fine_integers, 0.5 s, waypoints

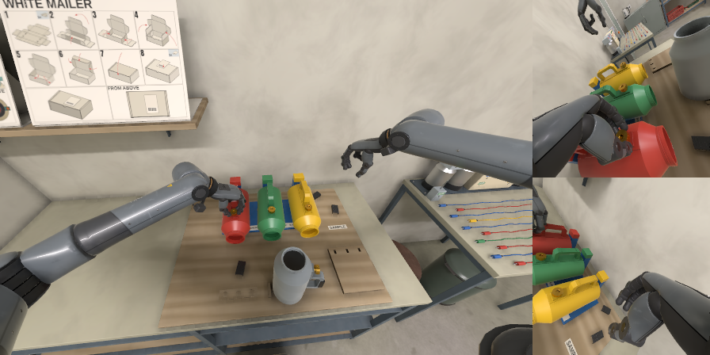R 590 -345 336, 0 1 -100, 91 42 0, 32, tips 17 23 124, 26 71 124, 6 71 125, -13 40 67. L 555 75 196, 0 1 -100, -38 93 1, 18, tips 17 -29 124, 25 -63 125, 6 -64 125, -13 -40 67. Base. Head -5 41. Camera 133 -7 723, 75 -6 -66, -9 -100 0
59018,-34454,33556,-16873,-26454,-55,3173,1730,2262,12364,2571,7086,12433,560,7084,12456,-1312,4033,6651,55528,7543,19588,6054,-30813,-102,1821,1723,-2912,12380,2500,-6347,12477,560,-6417,12483,-1311,-4028,6670,0,0,0,-860,7207

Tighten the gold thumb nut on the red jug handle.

59071,-34480,33498,-16869,-26446,-51,3157,1788,2229,12315,2551,7072,12429,560,7071,12455,-1318,4032,6662,55631,7543,19566,-10096,-29726,-85,149,1960,-5736,11231,2397,-4847,11900,560,-4911,11811,-1316,-4032,6119,-1,0,-3,-845,7209
